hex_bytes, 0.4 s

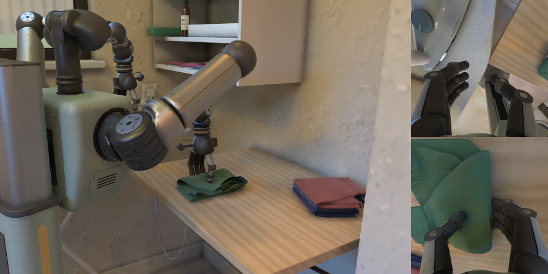R 1 478 1245, 6 99 -11, -52 12 84, 46, tips 0 -33 145, 23 30 146, 0 30 146, -23 32 146. L -295 284 1437, 3 100 3, 79 0 -61, 40, tips 0 30 145, 23 -28 147, 0 -28 147, -23 -28 147. Camera 499, 0 26 97, 100 -1 0

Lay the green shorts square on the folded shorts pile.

8067BF80D83F8067FCBC780083B8018007CA8008007BE8008007CF807800800800800800800AE1800800800800800800800800800800800800
